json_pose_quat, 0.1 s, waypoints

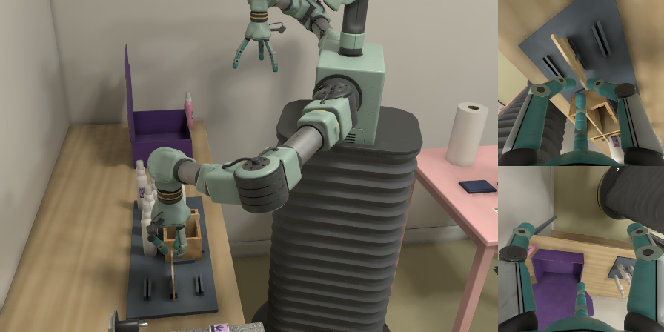R 342 -341 369, 0 0 -100, 0 100 0, 142, tips 0 -82 147, 71 41 147, -71 41 147. L 401 430 116, 0 1 -100, 93 36 0, 21, tips 0 19 146, 15 -9 146, -16 -9 147. Base. Camera 32 1379 905, 16 -86 -48, -98 -20 3
{"right": {"position": [0.342, -0.341, 0.369], "rotation": [0.001, 0.000, -1.000, 0.000], "gripper": 0.142, "thumb": [0.000, -0.082, 0.147], "index": [0.071, 0.041, 0.147], "middle": [-0.071, 0.041, 0.147]}, "left": {"position": [0.401, 0.430, 0.116], "rotation": [0.002, -0.565, -0.825, -0.003], "gripper": 0.021, "thumb": [0.000, 0.019, 0.146], "index": [0.015, -0.009, 0.146], "middle": [-0.016, -0.009, 0.147]}, "base": [0.000, 0.000, 0.000]}

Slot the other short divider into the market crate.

{"right": {"position": [0.342, -0.342, 0.369]}, "left": {"position": [0.400, 0.429, 0.099], "gripper": 0.013, "thumb": [0.000, 0.015, 0.146], "index": [0.011, -0.007, 0.146], "middle": [-0.011, -0.006, 0.146]}}
